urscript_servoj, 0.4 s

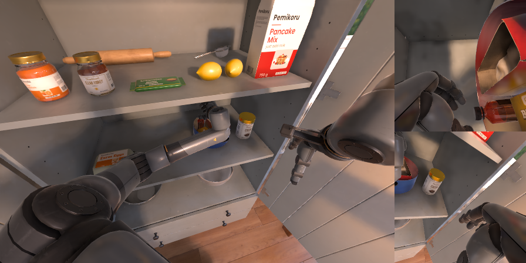R joints 78 66 -50 124 -110 93 -109, 461 -71 239, 0 0 -100, 100 0 0, 96, tips 17 -13 122, 29 106 123, 6 107 125, -18 107 121. L joints 36 35 -35 87 -20 -82 21, 691 332 130, 15 81 -56, -98 4 -20, 36, tips 17 -21 123, 26 -73 125, 6 -74 124, -15 -73 121. Torso joints 648. Camera 124 41 551, 66 37 -65, 49 -87 0
servoj([1.3529, 1.1593, -0.8665, 2.1557, -1.9230, 1.6145, -1.9055]) # right
rq_move(0) # right
set_thumb([0.017, -0.013, 0.122]) # right
set_index([0.029, 0.106, 0.123]) # right
set_middle([0.006, 0.107, 0.125]) # right
set_ring([-0.018, 0.107, 0.121]) # right
servoj([0.6240, 0.6164, -0.6183, 1.5264, -0.3568, -1.4295, 0.3736]) # left
rq_move(159) # left
set_thumb([0.017, -0.021, 0.123]) # left
set_index([0.026, -0.073, 0.125]) # left
set_middle([0.006, -0.074, 0.124]) # left
set_ring([-0.015, -0.073, 0.121]) # left
set_torso([0.648])

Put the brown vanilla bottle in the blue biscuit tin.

servoj([0.4523, 0.6800, -0.6135, 1.8164, -0.4130, -1.5666, 0.3786]) # left
set_middle([0.006, -0.073, 0.124]) # left
